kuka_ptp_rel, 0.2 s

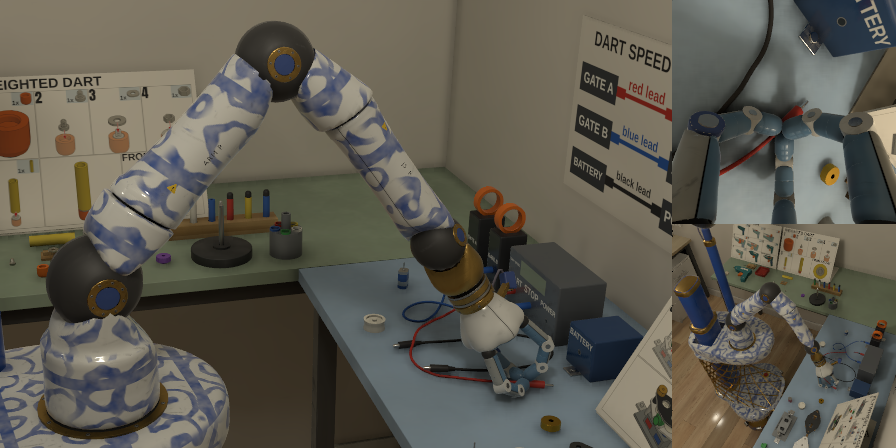R joints -2 37 -13 109 -45 4 124, 623 -126 8, 50 -24 -83, -1 -96 28, 4, tips 0 -11 133, 6 4 130, -10 6 133. Torso joints 473. Base. Camera -169 -1089 722, 42 83 -37, 90 -44 3

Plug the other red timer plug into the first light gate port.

PTP_REL {A1 1.63, A2 -1.46, A3 2.10, A4 -0.08, A5 0.23, A6 1.74, A7 -1.16}
GRIP(0.0)
SET_thumb({thumb_x 0.0, thumb_y 2.1, thumb_z -0.9})
SET_index({index_x 0.5, index_y 0.5, index_z 1.0})
SET_middle({middle_x 1.5, middle_y -1.0, middle_z -1.3})
